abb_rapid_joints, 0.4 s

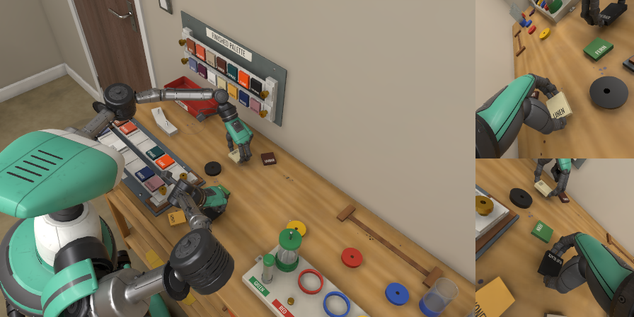R joints 142 24 -122 126 70 -55 94, 455 11 31, 0 0 -100, 97 26 0, 45, tips 15 17 124, 24 78 125, 7 78 125, -10 43 56, -22 42 51. L joints 114 40 -108 63 135 -66 -66, 641 192 30, 0 0 -100, -21 98 0, 46, tips 15 -16 125, 24 -77 125, 6 -77 125, -10 -43 56, -22 -42 51. Torso joints 160. Base. Camera 203 -665 1042, 31 61 -73, 89 -46 -1
T_ROB_R: MoveAbsJ [142.5,24.2,-122.5,125.6,69.8,-54.7,94.0], vmax, fine, tool0;
T_ROB_R: g_MoveTo 45.4;
T_ROB_R: Set_thumb [14.9,17.5,123.9];
T_ROB_R: Set_index [24.0,77.7,125.3];
T_ROB_R: Set_middle [6.7,78.1,125.0];
T_ROB_R: Set_ring [-10.5,42.8,55.9];
T_ROB_R: Set_little [-21.9,41.8,50.9];
T_ROB_L: MoveAbsJ [114.2,39.9,-107.7,62.9,135.5,-65.6,-65.5], vmax, fine, tool0;
T_ROB_L: g_MoveTo 45.7;
T_ROB_L: Set_thumb [15.2,-16.5,124.5];
T_ROB_L: Set_index [23.7,-77.1,125.3];
T_ROB_L: Set_middle [5.9,-77.3,125.3];
T_ROB_L: Set_ring [-10.0,-42.8,55.9];
T_ROB_L: Set_little [-21.7,-41.8,50.6];
Set_torso [159.7];
Set_base [0.0,0.0,0.0];

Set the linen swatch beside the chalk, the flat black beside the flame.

T_ROB_R: MoveAbsJ [145.4,39.3,-123.5,126.2,85.6,-40.3,48.3], vmax, fine, tool0;
T_ROB_R: g_MoveTo 30.5;
T_ROB_R: Set_thumb [16.9,41.2,118.2];
T_ROB_R: Set_index [22.8,66.5,123.4];
T_ROB_R: Set_middle [6.3,67.7,122.3];
T_ROB_R: Set_ring [-10.2,42.5,56.1];
T_ROB_R: Set_little [-21.3,40.9,51.7];
T_ROB_L: MoveAbsJ [128.0,50.0,-114.6,90.9,125.3,-52.0,-33.6], vmax, fine, tool0;
T_ROB_L: g_MoveTo 30.6;
T_ROB_L: Set_thumb [17.0,-37.3,120.5];
T_ROB_L: Set_index [22.8,-66.4,123.4];
T_ROB_L: Set_middle [5.5,-67.7,123.2];
T_ROB_L: Set_ring [-9.9,-42.4,55.9];
T_ROB_L: Set_little [-21.0,-40.9,51.3];
Set_base [-0.1,0.1,0.0];
